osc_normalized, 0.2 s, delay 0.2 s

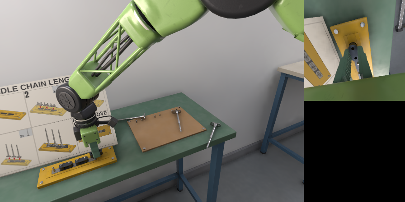R 1032 239 846, 1 0 -100, -86 51 -1, 17. Base. Camera 568 488 1299, 55 -69 -47, -81 -58 -8

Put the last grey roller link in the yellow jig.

[0.000, 0.000, -0.025, 0.000, 0.000, 0.000, 0.83, 0.000, 0.000, 0.000]
